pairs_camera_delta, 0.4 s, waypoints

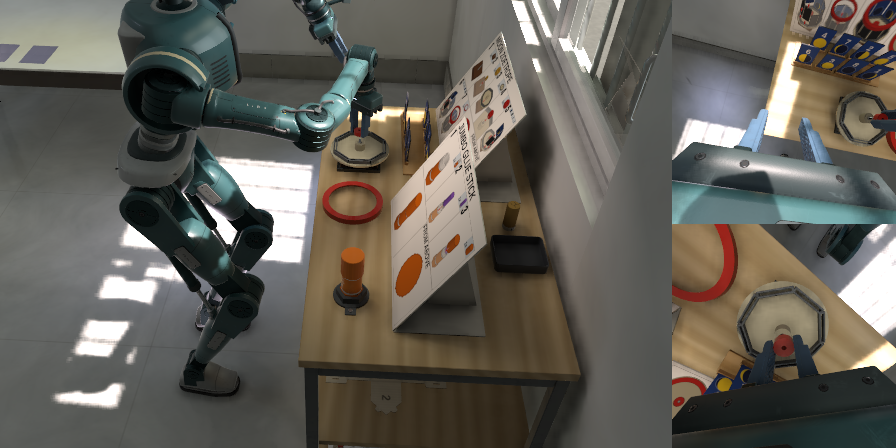R 62 -250 1757, -1 74 67, -72 -47 51, 26. L 18 -481 1870, 48 66 58, -4 68 -74, 44. Base. Camera 1087, 2 -74 -67

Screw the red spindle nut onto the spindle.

R: position x=+2 y=+4 z=+3 rotation rx=+0.3 ry=-1.5 rz=-1.6 grip=-5 | L: position x=+0 y=+0 z=+0 | base forward=+0 left=+0 turn_left=+0.0
